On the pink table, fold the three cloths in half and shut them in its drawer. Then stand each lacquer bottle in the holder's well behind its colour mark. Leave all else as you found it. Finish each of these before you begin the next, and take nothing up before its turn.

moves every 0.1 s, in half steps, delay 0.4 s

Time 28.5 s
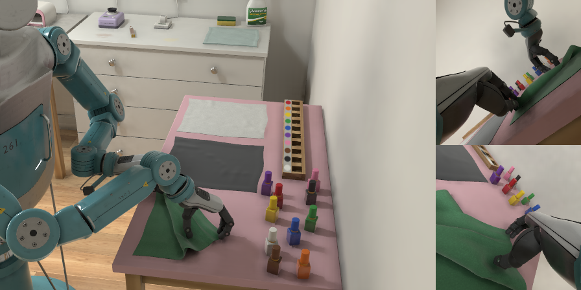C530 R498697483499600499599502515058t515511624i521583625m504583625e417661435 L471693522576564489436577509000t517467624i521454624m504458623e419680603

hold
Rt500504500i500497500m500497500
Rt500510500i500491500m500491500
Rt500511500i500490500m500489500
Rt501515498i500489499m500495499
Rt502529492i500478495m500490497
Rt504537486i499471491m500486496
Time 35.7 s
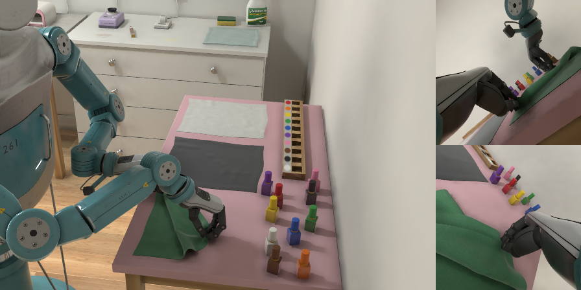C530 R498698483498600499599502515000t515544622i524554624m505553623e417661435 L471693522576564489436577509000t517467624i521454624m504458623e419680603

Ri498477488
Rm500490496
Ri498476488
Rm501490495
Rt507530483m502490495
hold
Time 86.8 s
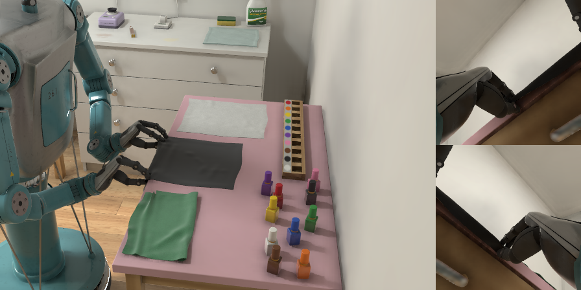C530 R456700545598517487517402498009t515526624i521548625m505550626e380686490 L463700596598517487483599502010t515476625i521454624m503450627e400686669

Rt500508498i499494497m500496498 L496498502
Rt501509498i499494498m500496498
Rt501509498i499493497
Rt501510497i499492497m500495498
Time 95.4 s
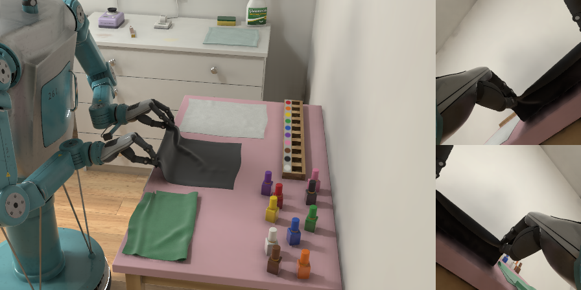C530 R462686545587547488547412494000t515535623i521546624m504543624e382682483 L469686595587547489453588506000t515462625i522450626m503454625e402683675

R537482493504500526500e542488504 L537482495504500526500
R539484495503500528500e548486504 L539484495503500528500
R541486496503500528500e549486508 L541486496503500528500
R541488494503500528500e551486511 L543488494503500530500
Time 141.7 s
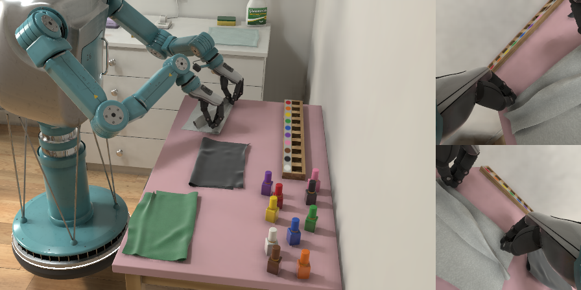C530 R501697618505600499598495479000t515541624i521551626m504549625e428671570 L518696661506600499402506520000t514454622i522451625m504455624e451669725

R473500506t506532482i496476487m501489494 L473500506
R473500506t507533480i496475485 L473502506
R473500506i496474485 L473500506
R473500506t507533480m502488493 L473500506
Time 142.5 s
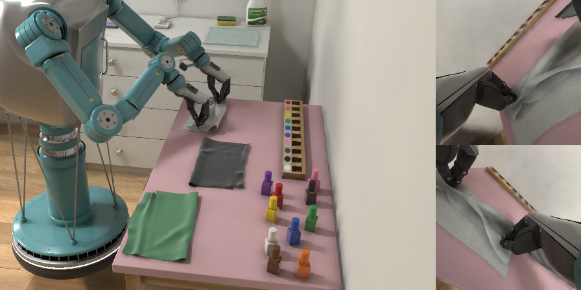C530 R489697620505600499598494479000t513547622i522546624m504548624e424673568 L507696664506600499402506520000t514454622i522451625m505455624e446672730

hold
hold
hold
R500490500t507527485i497480489m502491495 L500494500t505473485i497522488m500507495
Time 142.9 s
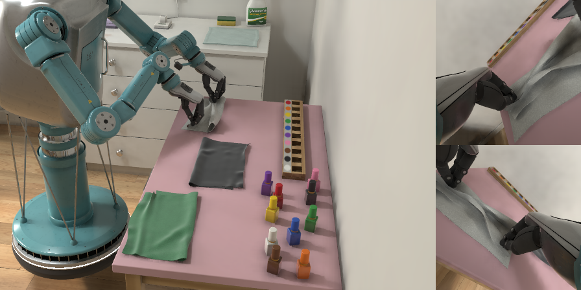C530 R486697621505600499598494479000t513547622i521546624m503548624e422674568 L503696665506600499402506520000t514454622i522451625m505455624e444673732

R502482500t504505496i499499498m501507500 L500490500t503492495i499503498m500493500
R504476500500498500500t502479502i501521501m499520501 L502486500t501515502i501486501m499481502
R506474501t502472503i502528501m500523501 L502484500t501525502i500484499m499479502
R508476499500498500500t502471503i500521501m500517501 L502482500502498500500t500523503i501482500
R512480497500496502500i499514500m501513500 L502482498i499488500m500489500
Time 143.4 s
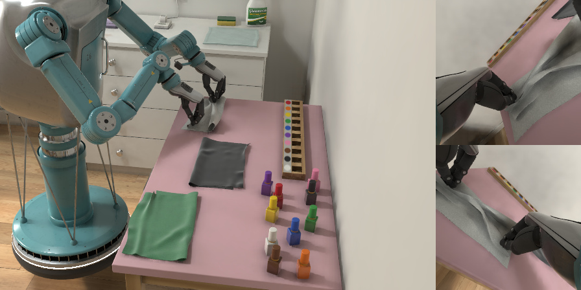C530 R486695621505600499598495479000t513547622i521547625m504548625e423674568 L503696665506600499402506520000t514454622i522451625m505454624e444673732

R521482492500496502500 L504484498500498502500
R527484490502496502500m500505500 L506486499500496502500t500502500i499498500e512490497
R531486487502496502500 L512486499500496502500m500499500
R533488487500496502500 L514486497500496504500
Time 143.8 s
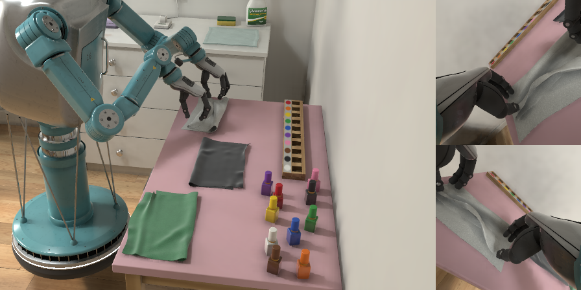C530 R487691621505600499598495480033t515523625i523572626m504570626e425672568 L503693665506600499402506520024t515473624i522435625m504434625e446672731

R533494487500496504500 L516488495500494504500
R531498491 L516492495502494502500
R529502493500496502500 L516498497502496502500
R525506494 L514502497500498504500
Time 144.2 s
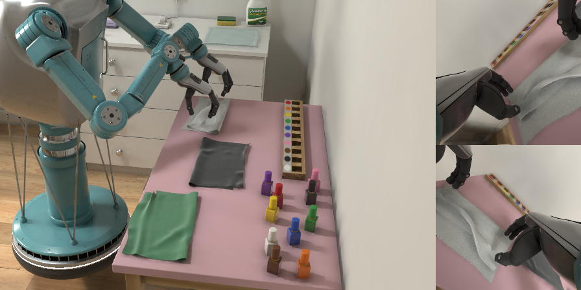C530 R493687619503600500599497484047t515516625i521577626m504577626e428670568 L505689664504600499402504517034t515478624i521429626m504428625e448670730

R520508496502498500500 L510506497500498504500
R516508495502500502500 L506508499
R510504497 L504506500
hold
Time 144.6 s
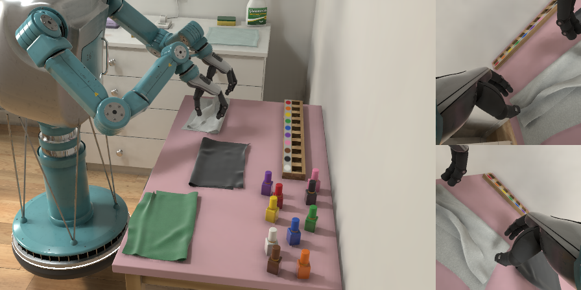C530 R499687617501600499599499486047t515515625i521577626m504578626e431667568 L509688663502600500401502514035t515478624i521429626m504428625e451669726

hold
hold
R504508498t500507500i500495500m500495500e501496494 L502504500t500499500i500501500m500501500
R508514499 L506510499
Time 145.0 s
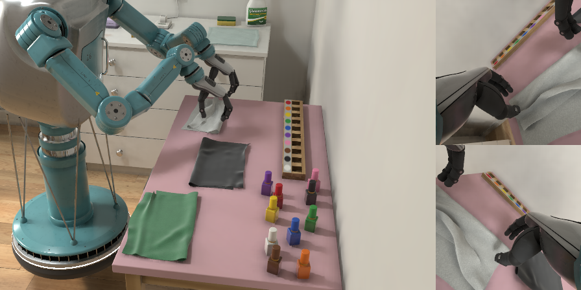C530 R502688616500600500599500487047t515515625i521577626m504578626e432666569 L510689663500600500401500513035t515478624i521429626m504428625e451668725

R510516497t500506500i500494500m500494500 L508514499
R510516497t500505500i500494500m500494500 L506514499
R510516497t500505499i500496499m500498499 L506512499
R508514499t501517496i499489497m500494498 L506512497500498500500
R506518499t500503499i500498499m500498499 L504516498
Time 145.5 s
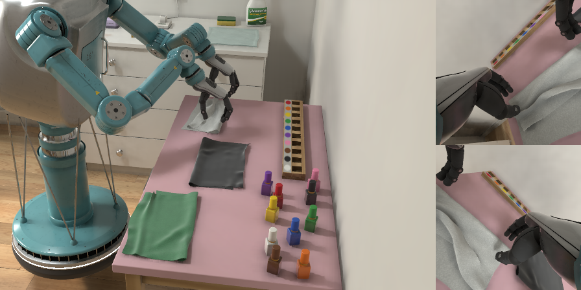C530 R503689616500600500599500487042t515519625i521575626m504575626e432666568 L510690663500600500401500513034t515478624i521429626m504429625e451668725

R502518500t501510497i500493498m500496499 L502518500500500500500
R500516500t499493502i500504502m500501501 L500516500
R500512500 L500512500
R500510500 L500508500
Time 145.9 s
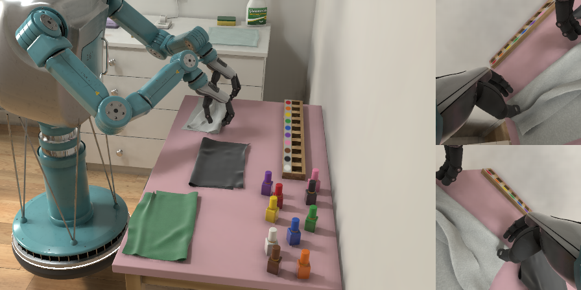C530 R505693615500600500599500487024t516529624i521566624m504569625e432666569 L512693663500600500401500513033t515477624i521430626m504429625e451669725

R500506500i500502500 L500506500
hold
R500502500
hold
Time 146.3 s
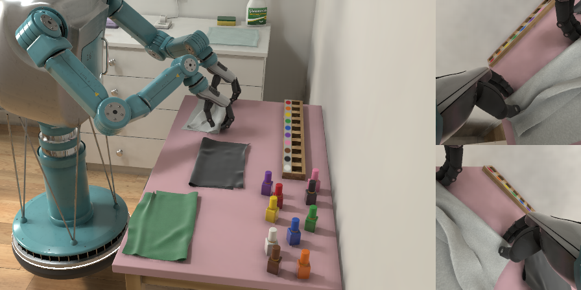C530 R506696615500600500599500487023t515529624i521566625m504567625e431667569 L512696663500600500401500513033t515477624i521430626m504429625e450670725

hold
hold
Rt500504500i500498500m500498500 Lt500498500i500503500m500502500
Rt500506500i500496500m500495500 Lt500495500i500505500m500505500
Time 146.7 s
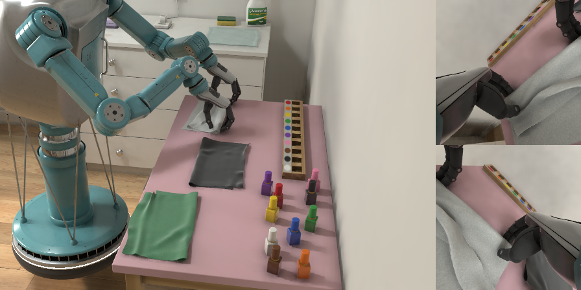C530 R506697615500600500599500487027t515526625i521568625m504568625e430668569 L512697663500600500401500512033t515477624i521430626m504429625e450670725

Ri500496500 Li500506500
Rt500505500i500496500m500495500 Lt500496500i500506500m500505500
Rt500505500i500496500m500495500 Lt500496500i500506500m500505500
Rt500505500i500496500m500495500 Lt500496500i500506500m500505500
Rt500505500i500495500m500495500 Lt500496500i500506500m500505500
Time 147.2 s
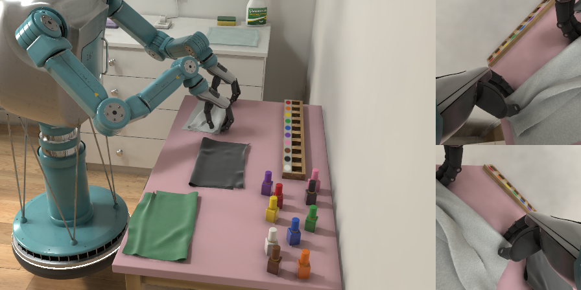C530 R506697615500600500599500487020t515530625i521565625m504564625e430668569 L512697663500600500401500513027t515474624i521433626m504432625e450670725

Rt500506500i500495500m500495500 Lt500496500i500506500m500505500
Rt500506500i500495500m500495500 Lt500496500i500507499m500505500
Rt500506499i500495500m500495500 Lt500496500i500507499m500505500
Rt500507499i500495500m500495500 Lt500495500i500506499m500505500
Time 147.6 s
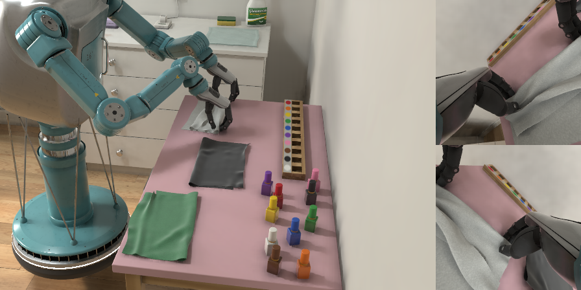C530 R506697615500600500599500487010t515535625i521560625m504559625e430668569 L512697663500600500401500513015t515469624i521440626m504438625e450670725

Ri500494500m500494500 Lt500495500i500505500m500505500
Rt500502499i500493499m500494499 Lt499495500i500505499m500505500
Rt500504499i500493498m500496499 Lt500494500m500505500
Rt501520493i499487495m500493496 Lt500493500m500506500
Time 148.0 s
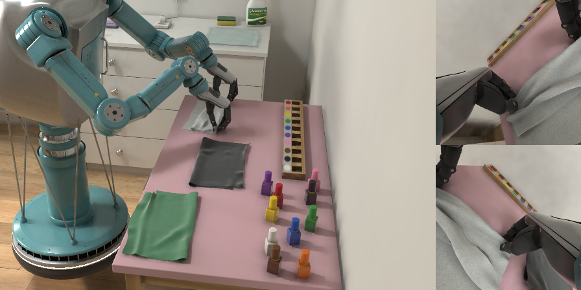C530 R506697615500600500599500487000t515539625i521555626m504553626e430668569 L512697663500600500401500513005t516465624i521448625m504444625e450670725

Rt503535485i498479490m501489493 Lt500493499i499502499m500503499
Rt505544476i497472485m502485491 Lt501481493i498512495m500506496
Lt504467484i497522490m501511493
Lt506458476i496529484m502515491
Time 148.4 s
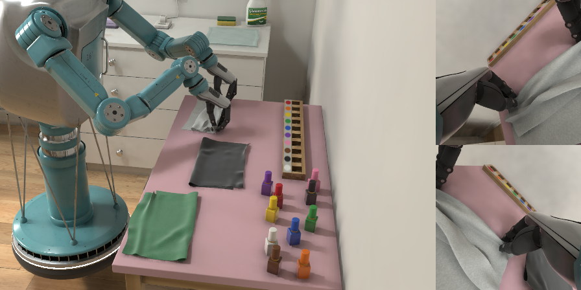C530 R506697615500600500599500487000t515538626i521552626m504551627e430668569 L512697663500600500401500513000t515463626i522449626m504449626e450670725

Rt506543476
hold
hold
Ri497471484
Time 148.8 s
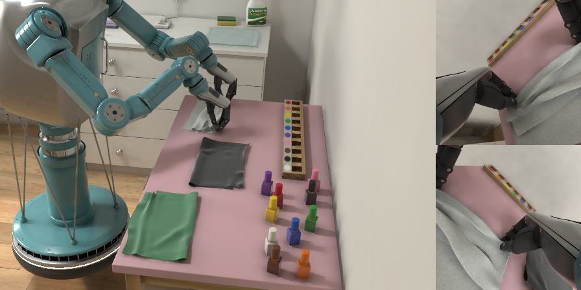C530 R506697615500600500599500487000t515540625i521552626m503548625e430668569 L512697663500600500401500513000t515461625i521450626m503452625e450670725

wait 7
R500494500 L500496500
R500488500 L500488500
R500482500 L500482500
R500478500 L500480500
R502480500 L500480500
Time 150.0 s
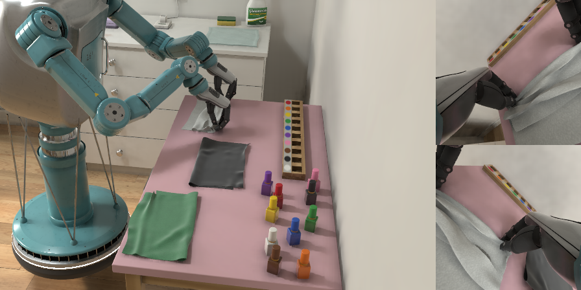C530 R506697615500600500599500487000t515541625i522553626m502547625e430668569 L512697663500600500401500513000t514459625i522450626m503452625e450670725

R502484498 L500482500
R500490500
hold
R500500500
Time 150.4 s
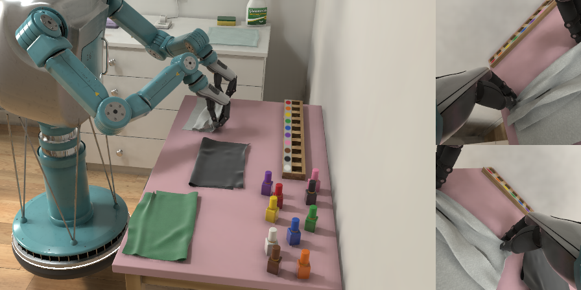C530 R505694615500600500599500487000t516541625i522553626m502547625e431667569 L512694663500600500401500513000t514459625i522450626m503452625e450669725

hold
hold
hold
hold
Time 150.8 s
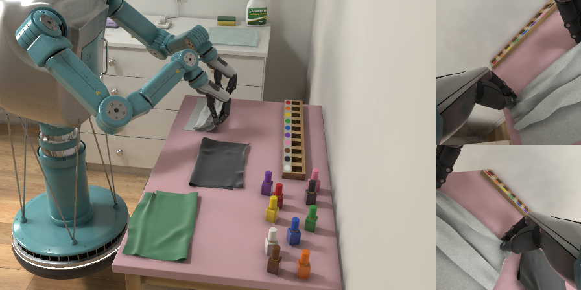C530 R506692615500600500599500487000t516541625i522553626m502547625e432666569 L512691663500600500401500513000t514459625i522450626m503452625e451669724

hold
hold
hold
hold
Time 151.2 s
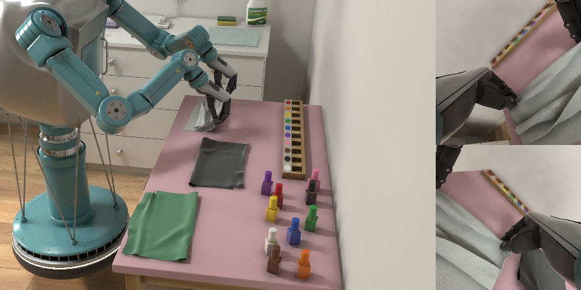C530 R506692615500600500599500487000t516541625i522553626m502547625e432666569 L512692663500600500401500513000t514459625i522450626m503452625e451669724

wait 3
R498490500500500498500 L498490502500500498500
R496480500 L496480502
R494474499498500496500 L494474501500500498500
R492472501498500496500 L494472501500500496500
R492468501498500496500 L494466501
R492464501500500496500 L492464501500500496500
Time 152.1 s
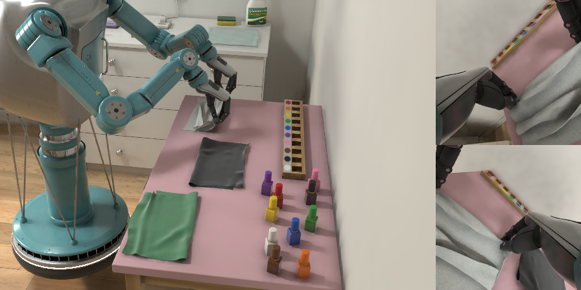C530 R505690615501600500599499487000t516541625i522553626m502547625e432666569 L512690663501600500401501513000t514459625i522450626m503452625e451669724

R490462501500500496500 L490462501498500496500
R488460501498500496500 L490460501499500494500
R488458501499500494500 L490460501501500494500e512486505
R490458501499500494500e511484493 L488460501501500494500
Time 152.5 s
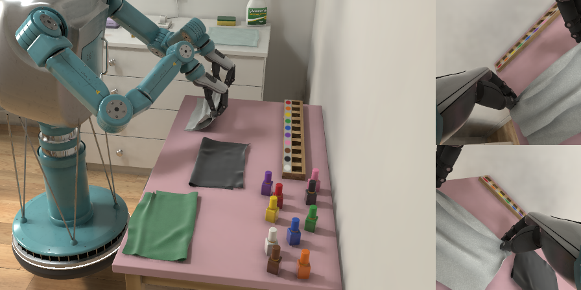C530 R504684616504600499599496487000t516541625i522553626m502547625e433665568 L510684663503600500401503513000t514459625i522450626m503453625e452667725

R490460501499500494500 L488460503499500494500
R488462501499500494500 L488460503499500494500
R490462501499500494500 L490460501499500494500
R490462501499500494500 L490464501501500494500
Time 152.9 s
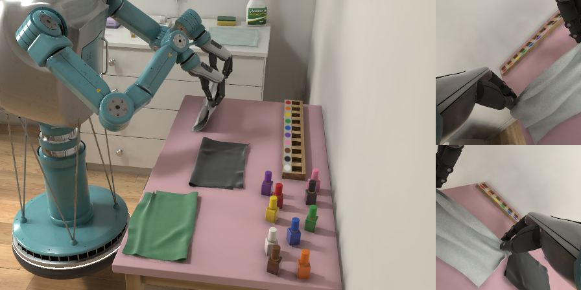C530 R502675616508600499599492487000t516541625i522553626m503547625e434663568 L508675663508600499401508513000t514459625i522450626m503453625e454665725

R490466501501500494500 L490466501501500494500
R492470501501500494500 L490470501501500494500
R492474501498500496500 L492474501498500496500
R494478501498500496500 L494480501500500496500
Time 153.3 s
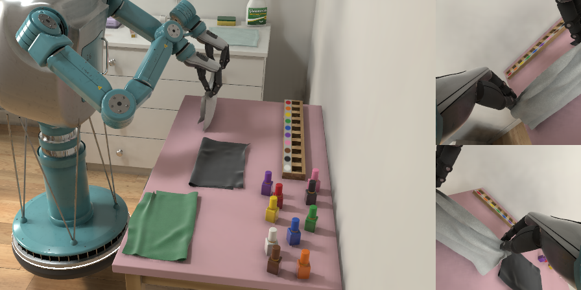C530 R500668616512599498598488487000t516541625i522553626m503547625e436660567 L506668663512599498402512512000t514459625i522450626m503453625e456663725

R496488502 L496486502
R498496500
hold
hold
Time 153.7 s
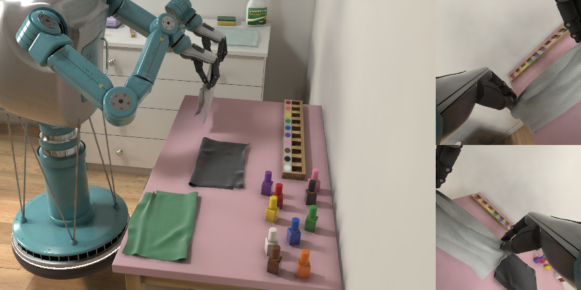C530 R498661616517599498598483487000t516541625i522553626m503547625e437658567 L504661664516599498402516512000t514459625i522450626m503453625e457661724

hold
hold
hold
hold
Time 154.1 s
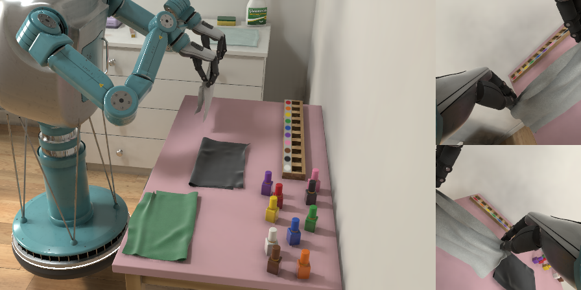C530 R497660616517598498598483487000t516541625i522553626m503547625e438658567 L504659664517599498402517512000t514459625i522450626m503453625e458661724

hold
hold
hold
hold
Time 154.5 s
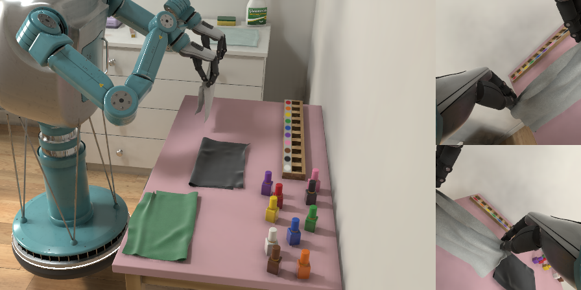C530 R497660616517598498598483487000t516541625i522553626m503547625e438658567 L504659664517599498402517512000t514459625i522450626m503453625e458661724

hold
hold
R508498497 L508500499
R516498495 L516498495
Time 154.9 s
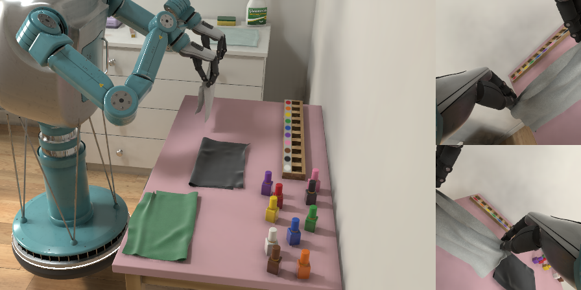C530 R497660616517598498598483487000t516541625i522553626m503547625e438658567 L504659664517599498402517512000t514459625i522450626m503453625e458661724

R522498496 L522498496
R524498496 L524498496
R525498494 L524498496498500500500
R525498492 L526498496
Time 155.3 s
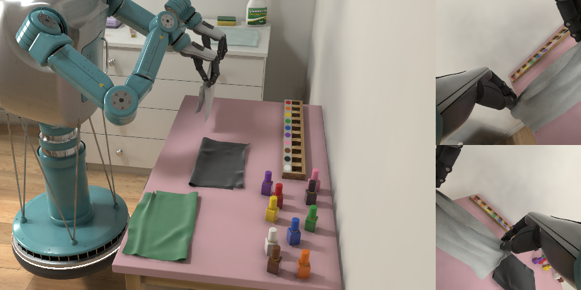C530 R499659616517598498598482487000t516541625i522553626m503547625e438658567 L505659664517599498402517512000t514459625i522450626m503453625e458661724

R527498494 L528498497500500500500
R529498495500500502500 L528498497
R531498495 L528500497500500502500
R531500493 L531500495
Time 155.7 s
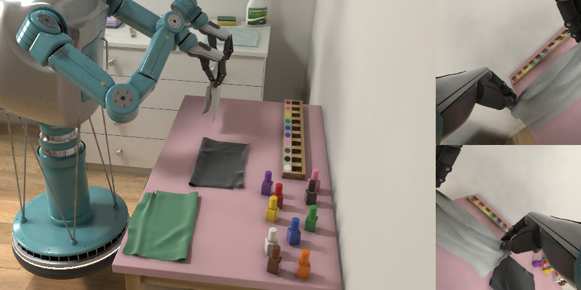C530 R504659615517599497598483487000t516541625i522553626m503547625e439656567 L510659663517599498402517512000t514459625i522450626m503453625e459659723

R531500493502500500500 L533500495
R533500495 L532502497
R535508495500500500500 L534508497500500500500
R535516495500500502500 L536514497500500502500
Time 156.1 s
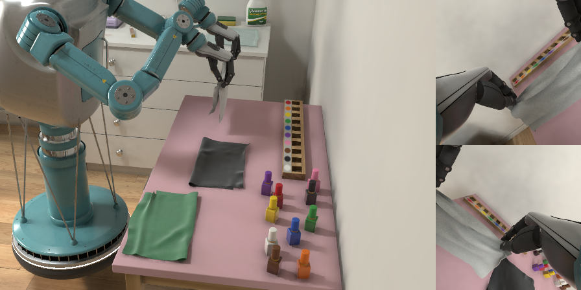C530 R510659614516599497598484487000t516541625i522553626m503547625e441654569 L516659662515599498402516512000t514459625i522450626m503453625e461657721

R529522495 L528520497
R516524497e498502496 L514524499
R494526501 L492528501e491512513
R476528502500500498500 L476528504500500498500
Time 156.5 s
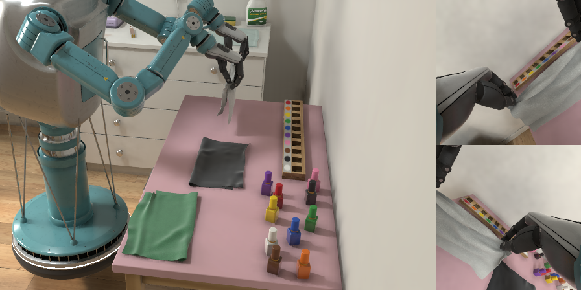C530 R517660613515599498598485487000t516541625i522553626m503547625e442653570 L523660661515599498402515512000t514459625i522450626m503453625e462655719

R466526503500500496500 L465526505500500496500
R464524503498500496500 L463526505500500496500
R463522505498500496500 L463522505500500496500
R463520505499500494500 L463520505501500494500
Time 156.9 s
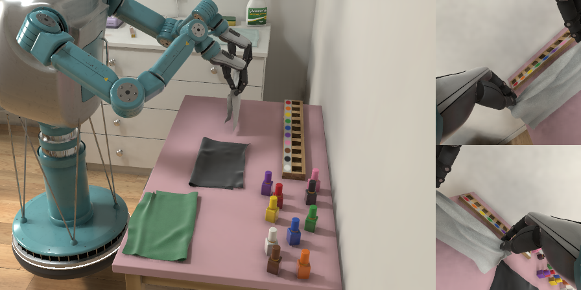C530 R519665613515599498598485487000t516541625i522553626m503547625e442653570 L525665660514599498402515512000t514459625i522450626m503453625e461656719

R461518505 L463518505499500494500
R461520505500500496500 L463518505499500494500
R463522505499500494500 L463520507501500494500
R465522505499500492500 L463522505501500494500
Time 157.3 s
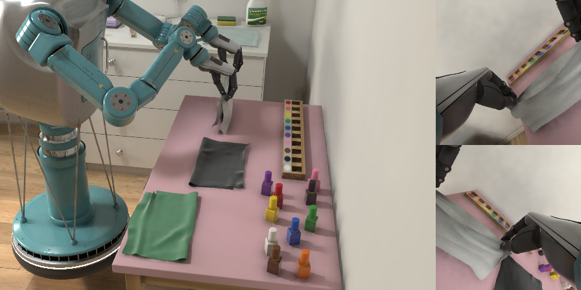C530 R511670614518598498597482487000t516541625i522553626m503547625e437659567 L517670661518598498402518512000t514459625i522450626m503453625e457662723

R466522503499500492500 L465522505499500492500
R465522505499500492500 L467524505499500492500
R467522505499500492500 L467524505499500492500
R468524503499500492500 L467524505499500492500
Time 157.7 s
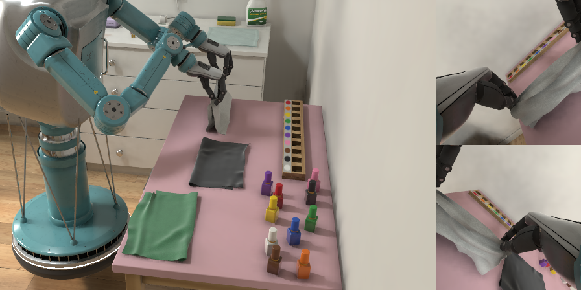C530 R503674615523597497597477487000t515541625i522553626m503547625e432664565 L509674662523597497403523512000t514459625i522450626m503453625e452667727

R468524503499500492500 L468524503499500492500
R470524503499500492500e475514488 L470522503501500492500e478512518
R472524503499500492500e475512488 L472522503501500492500
R472522503499500492500 L471524505499500492500
